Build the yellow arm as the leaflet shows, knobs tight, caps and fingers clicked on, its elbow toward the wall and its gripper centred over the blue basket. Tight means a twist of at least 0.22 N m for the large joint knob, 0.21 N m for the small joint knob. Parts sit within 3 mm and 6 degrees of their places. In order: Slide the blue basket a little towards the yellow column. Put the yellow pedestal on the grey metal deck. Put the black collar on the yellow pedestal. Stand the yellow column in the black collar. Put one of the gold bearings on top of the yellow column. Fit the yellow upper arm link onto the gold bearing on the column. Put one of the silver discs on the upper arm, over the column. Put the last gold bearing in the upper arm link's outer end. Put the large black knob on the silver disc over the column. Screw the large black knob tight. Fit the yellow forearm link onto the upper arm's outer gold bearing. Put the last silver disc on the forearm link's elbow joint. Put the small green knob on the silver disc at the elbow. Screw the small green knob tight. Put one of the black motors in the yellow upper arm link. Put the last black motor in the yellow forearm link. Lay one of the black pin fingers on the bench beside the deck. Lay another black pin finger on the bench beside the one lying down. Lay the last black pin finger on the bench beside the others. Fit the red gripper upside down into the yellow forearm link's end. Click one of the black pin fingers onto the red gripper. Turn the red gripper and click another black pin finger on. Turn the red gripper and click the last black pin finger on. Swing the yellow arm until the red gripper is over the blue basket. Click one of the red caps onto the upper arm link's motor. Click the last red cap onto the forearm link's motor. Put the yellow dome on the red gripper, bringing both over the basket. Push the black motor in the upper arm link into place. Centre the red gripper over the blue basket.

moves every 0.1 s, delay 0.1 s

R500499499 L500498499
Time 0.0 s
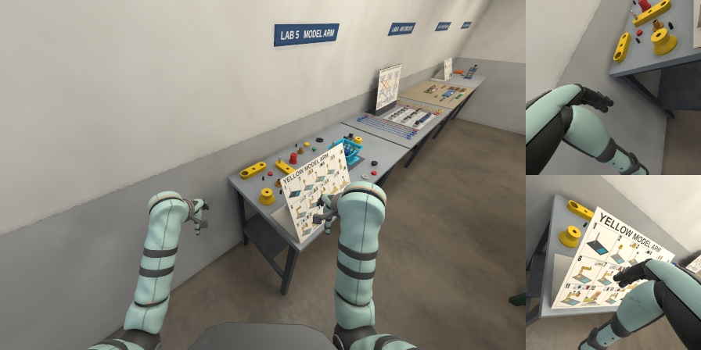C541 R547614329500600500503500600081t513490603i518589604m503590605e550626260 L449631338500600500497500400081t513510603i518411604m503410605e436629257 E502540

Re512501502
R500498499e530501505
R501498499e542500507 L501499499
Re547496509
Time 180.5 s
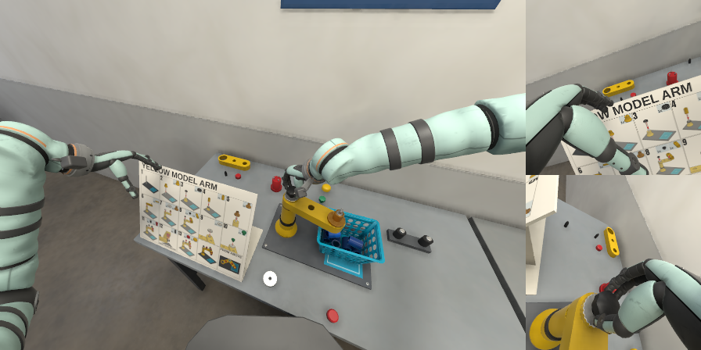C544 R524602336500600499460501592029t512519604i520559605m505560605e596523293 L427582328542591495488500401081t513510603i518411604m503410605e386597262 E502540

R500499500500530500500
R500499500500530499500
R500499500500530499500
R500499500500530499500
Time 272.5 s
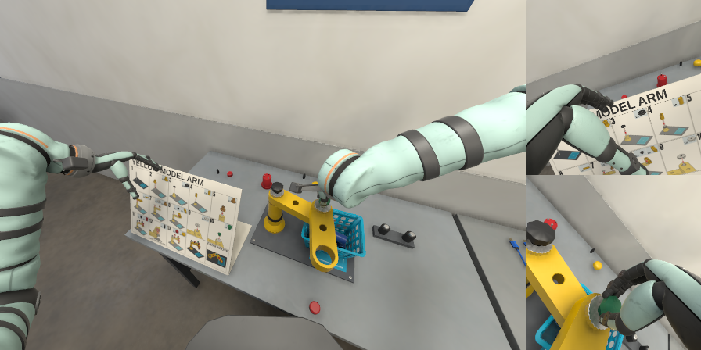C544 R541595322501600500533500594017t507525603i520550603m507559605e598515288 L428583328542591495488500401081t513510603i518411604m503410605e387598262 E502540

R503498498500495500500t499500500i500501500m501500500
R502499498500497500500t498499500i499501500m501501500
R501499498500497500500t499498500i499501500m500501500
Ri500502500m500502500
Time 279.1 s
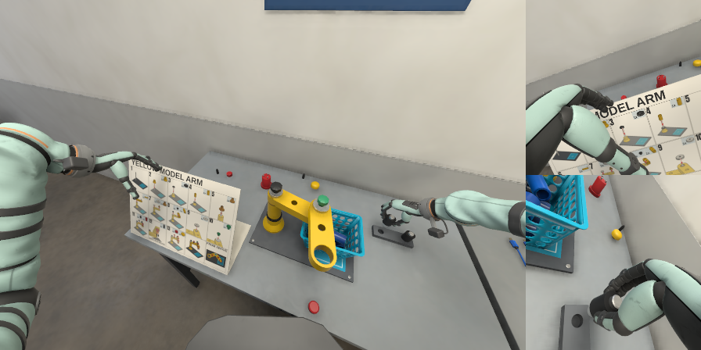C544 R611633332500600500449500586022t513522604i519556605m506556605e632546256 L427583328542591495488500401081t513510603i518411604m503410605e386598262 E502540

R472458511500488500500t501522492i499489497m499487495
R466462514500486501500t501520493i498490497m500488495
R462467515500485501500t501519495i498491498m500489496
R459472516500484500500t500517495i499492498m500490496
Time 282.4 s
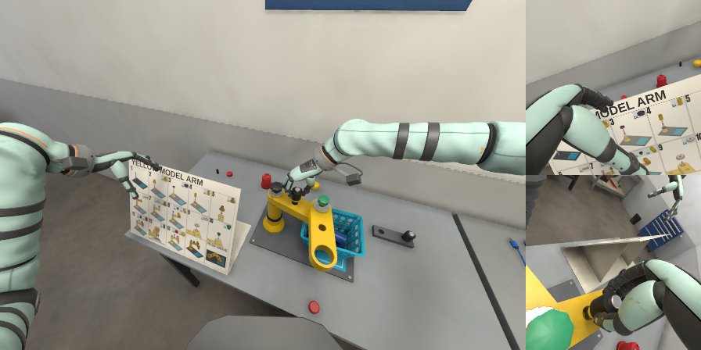C544 R526600332499600501400499502023t513521604i520556605m505556605e606537291 L427583328542591495488500401081t513510603i518411604m503410605e386598262 E502540

R501508498498500501500
R501508499t502522493i499490497m500488496
R501509499t502524492i499488497m500487495
R501508499t502525491i498488496
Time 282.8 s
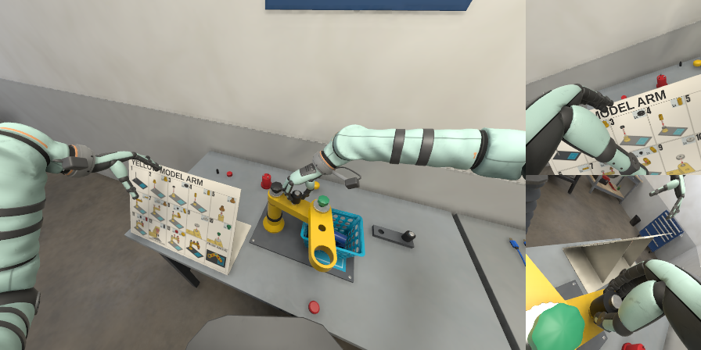C544 R526604331498600498400498502022t513521604i520556605m505556605e606540291 L427583328542591495488500401081t513510603i518411604m503410605e386598262 E502540

hold
R501500498t502523492i498489496
Rt502522493i499490497m500488495
Rt501521493
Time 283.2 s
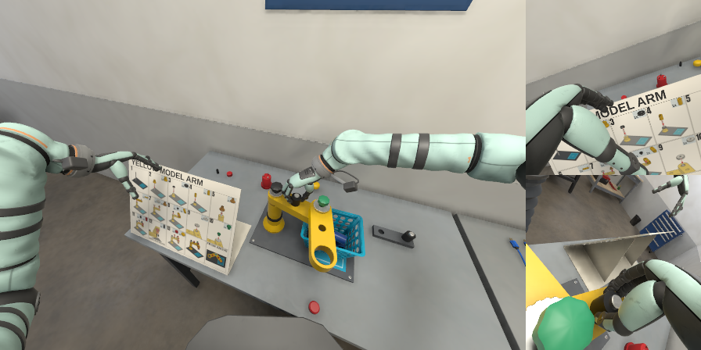C544 R527606331498600498400498502022t513521604i519556605m505556605e606542292 L427583328542591495488500401081t513510603i518411604m503410605e386598262 E502540

Rt501516496i499493498m500491497
Rt500506499i499498499m500497499
Rt500499500i500501500m500501500
Ri500501500m500501500
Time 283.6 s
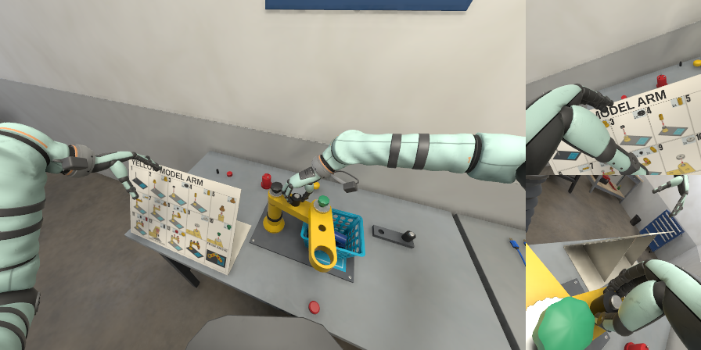C544 R526606331498600498400498502023t513520604i520556605m505557605e606542292 L427583328542591495488500401081t513510603i518411604m503410605e386598262 E502540

Rt500499500i500502500m500501500
Rt500498500i500502500m500502500
Rt500495500i500505500m500505500
Ri500505500m500506500
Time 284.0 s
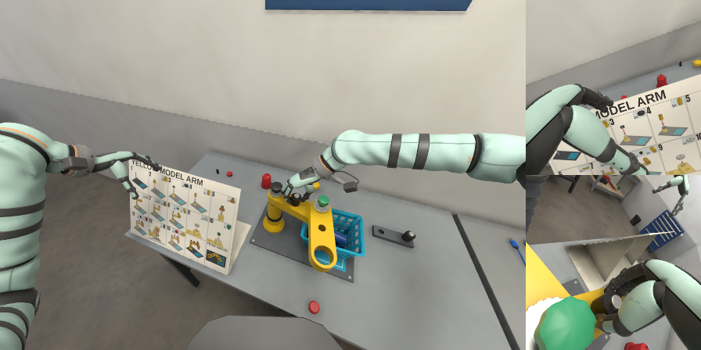C544 R527606331498600498400498502028t512519604i520559605m505559605e606542292 L427583328542591495488500401081t513510603i518411604m503410605e386598262 E502540

Rt500497500m500503500
Rt500499500
R500496499t500498500i500503500m500502500
R500486499t500495500i500505500m500505500
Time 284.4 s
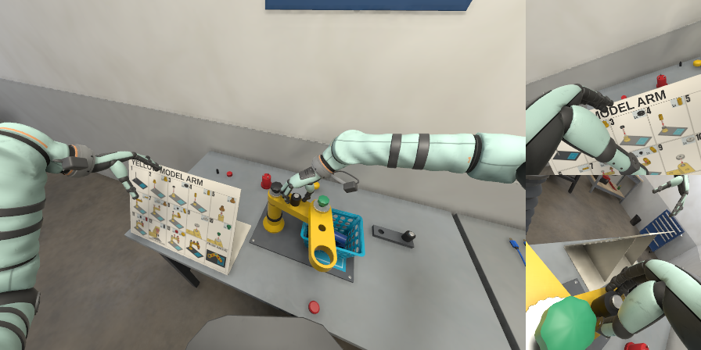C544 R527606331498600498400498502036t512515604i520563605m505564605e606542292 L427583328542591495488500401081t513510603i518411604m503410605e386598262 E502540

R502473499
R506460499500501500500e503478492 Le501500501
R512454500500503500500
R527465502500508500500
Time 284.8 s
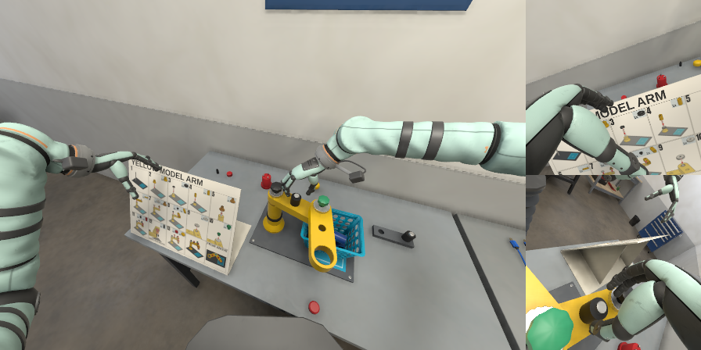C544 R528596331498600499400498503045t512510604i520568605m505569605e607536289 L427583328542591495488500401081t513510603i518411604m503410605e386598261 E502540

R542482504500512500500
R549500506500514500500
R550513506500516499500
R549519505500517499500e519504476
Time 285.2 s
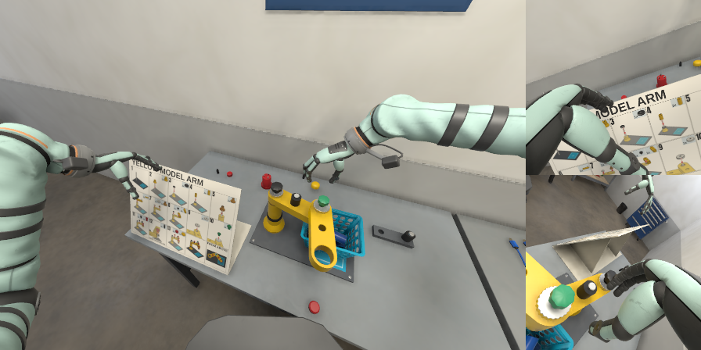C544 R544587334497600499402498519046t512510604i520568605m505569605e617532279 L427583328542591495488500401081t513510603i518411604m503410605e386598262 E502540

R547521503500518499500e516502477
R544522501500518499500
R543522500500518499500
R543521499500518499500
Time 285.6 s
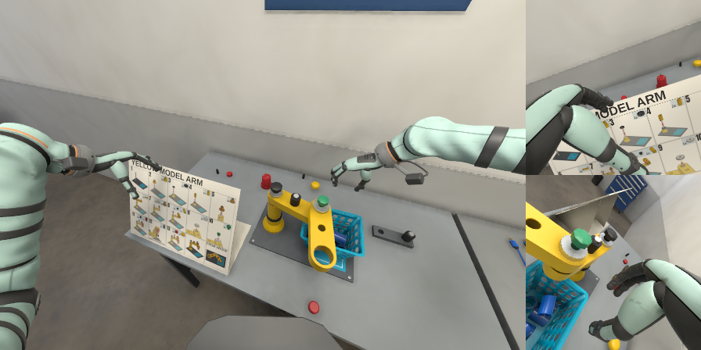C544 R564597335498600499411499545046t512510604i520568605m505569605e625534268 L427583328542591495488500401081t513510603i518411604m503410605e386598262 E502540

R543521498500518499500
R543521496501518499500
R542521495501519499500
R542521493500519499500
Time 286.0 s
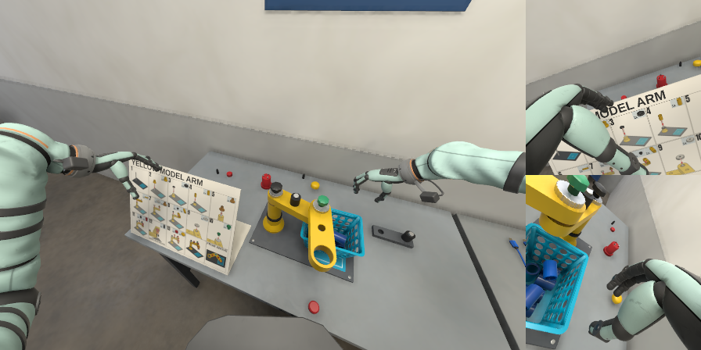C544 R584607335499600500427499568046t512510604i520568605m505569605e629536259 L427583328542591495488500401081t513510603i518411604m503410605e386598262 E502540

R543522491500518499500
R544522489500518499500e504500486
R545522488500517499500e503500489
R545523488500516499500
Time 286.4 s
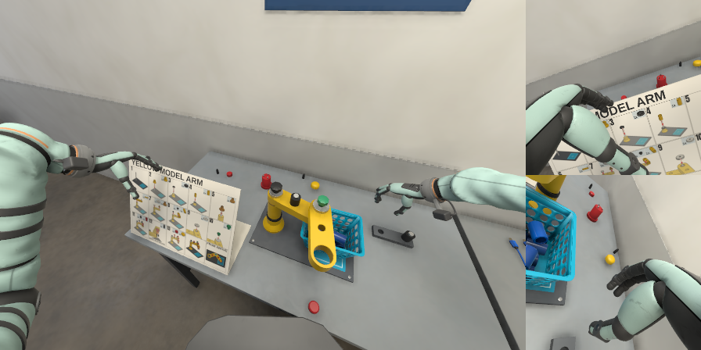C544 R603618331499600500449500586046t512510604i520568605m505569605e632537251 L427583328542591495488500401081t513510603i518411604m503410605e386598262 E502540

R544525487500515500500
R542527487500514500500
R539528488500511499500
R529525491500507499500
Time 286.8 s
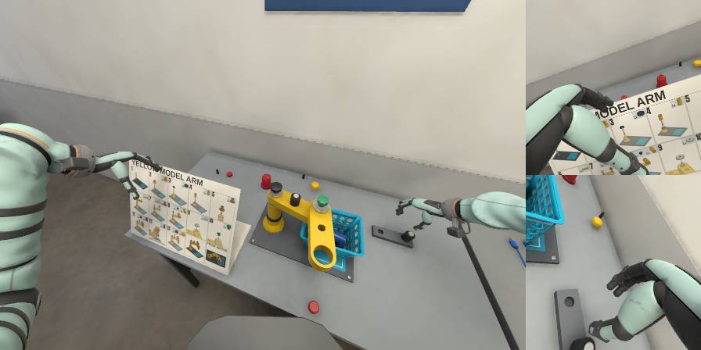C544 R622629326499600500471500596046t512510604i520568605m505569605e633540248 L427583328542591495488500401081t513510603i518411604m503410605e386598262 E502540

R518520494
R508510496
R502502498
hold
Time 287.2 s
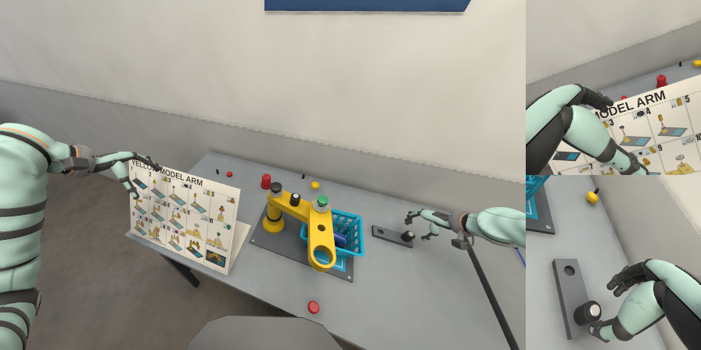C544 R631639323500600499476500597046t512510604i520568605m505569605e634546247 L427583328542591495488500401081t513510603i518411604m503410605e386598262 E502540

hold
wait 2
R499498499
R498497500
hold
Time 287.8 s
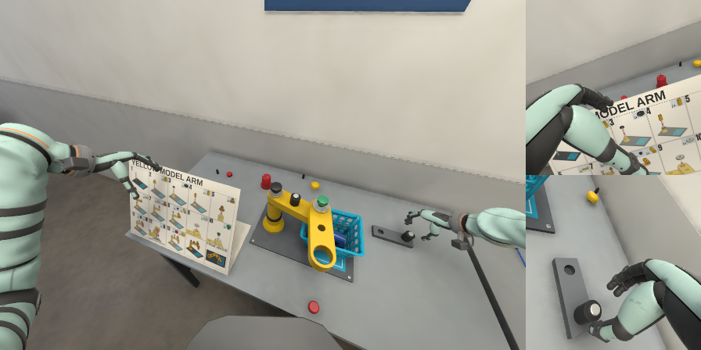C544 R631639324500600500476500597046t512510604i520568605m505569605e634546248 L427583328542591495488500401081t513510603i518411604m503410605e386598262 E502540

hold
hold
R500507498
R500515498t500504500i500497500m500497499
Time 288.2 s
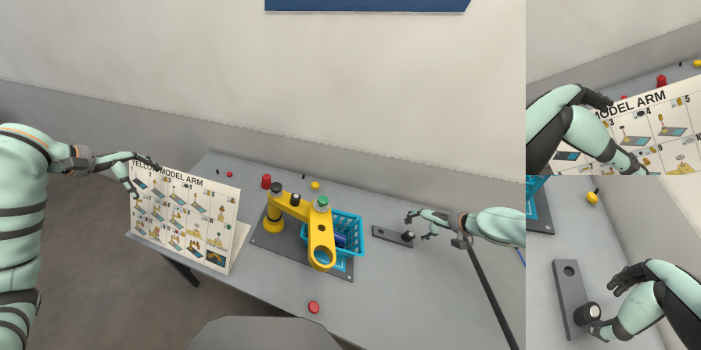C544 R631639324500600500476500597046t512510604i520568605m505569605e634546248 L427583328542591495488500401081t513510603i518411604m503410605e386598262 E502540

R500518499t501506500i500498500m500498499
R500517499t501514499i500494500m500494499
R499515499t500502500i500499500m500499500
R500512499t500497500m501499500
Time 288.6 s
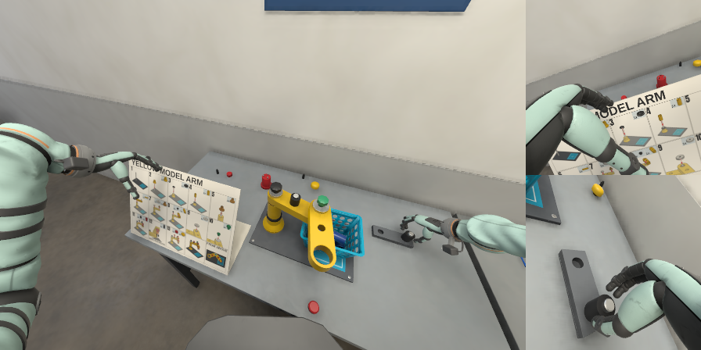C544 R631647323500600499476501597033t513519604i520564605m505565604e634552249 L427583328542591495488500401081t513510603i518411604m503410605e386598262 E502540

R500506499m501501501
hold
R499499499
Rt500503500i500498500m500497500
Rt500509500i500492500m500492500
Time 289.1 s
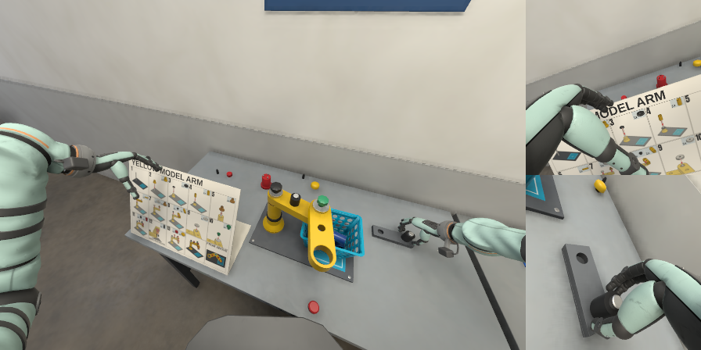C544 R631650324500600500476500597039t513514604i520565605m506565605e634555250 L427583328542591495488500401081t513510603i518411604m503410605e386598262 E502540

Rt500503500i500498500m500498499
Rt501513497i500494499m499494498
Rt500502500i500497500m500496500
Rt500497501i500496501m500499501
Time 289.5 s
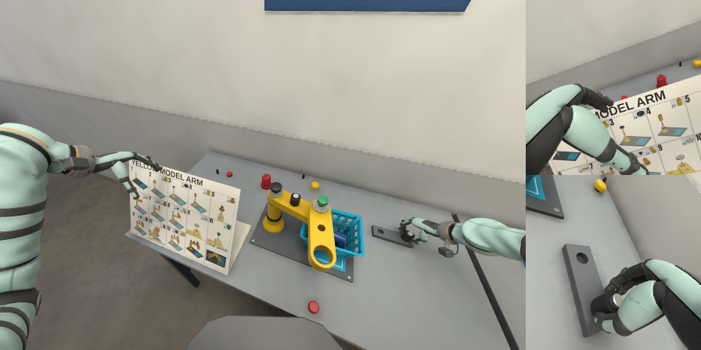C544 R631650324500600500476500597025t513522603i520560605m505560604e634555250 L427583328542591495488500401081t513510603i518411604m503410605e386598262 E502540

Rt500505499i500498500m500498499
Rt502521494i499493498m499493497
Rt503533487i498488496m499487495
Rt503530487i498486495m499486494
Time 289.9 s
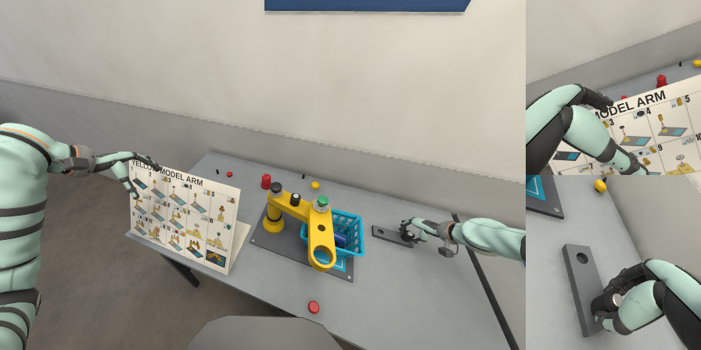C544 R631650324500600500476500597023t513523604i520558605m505559605e634555250 L427583328542591495488500401081t513510603i518411604m503410605e386598262 E502540

R500496499t503530487i498483495m500483494
R500486499
R499475499
R495465499t502529487i498485495m500485494
